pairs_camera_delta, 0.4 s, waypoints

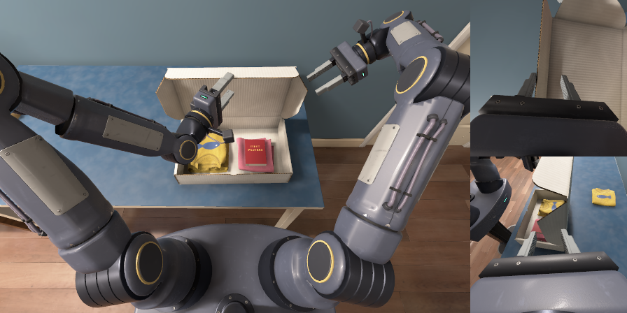R 237 -214 649, -79 47 39, -25 -84 49, 50. L -17 -188 592, 50 -76 41, 0 48 88, 50. Base. Head 0 60. Camera 738, 0 -49 -87

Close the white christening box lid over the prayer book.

R: position x=+0 y=+0 z=+0 | L: position x=-12 y=+9 z=-27 rotation rx=-12.7 ry=+0.0 rz=-0.1 grip=-1 | base forward=+0 left=+0 turn_left=+0.0
